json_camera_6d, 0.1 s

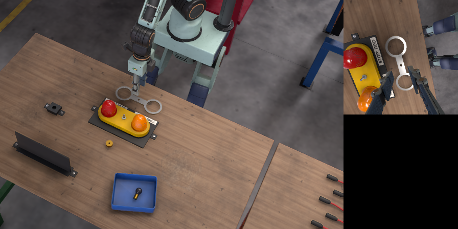R -124 -109 1943, -10 56 82, 43 -72 55, 40. Camera 1646, 10 -56 -82
{"arm": {"position": [-0.124, -0.109, 1.943], "rotation": [-0.898, -0.405, 0.173, 0.430, -0.720, 0.545], "gripper": 0.040}}

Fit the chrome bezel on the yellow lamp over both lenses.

{"arm": {"position": [-0.125, -0.103, 1.953], "rotation": [-0.898, -0.405, 0.172, 0.429, -0.720, 0.546], "gripper": 0.040}}
